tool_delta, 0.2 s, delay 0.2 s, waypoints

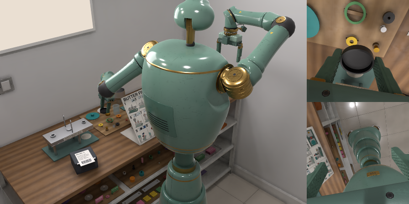R 369 574 1499, 0 100 0, 67 0 -74, 110. L -336 982 1696, -18 98 -13, 67 2 -74, 55. Base. Camera 1113, -1 48 87, 100 3 0

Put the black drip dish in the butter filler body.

R499500500500500500500 L417578502497502502494 B499500500
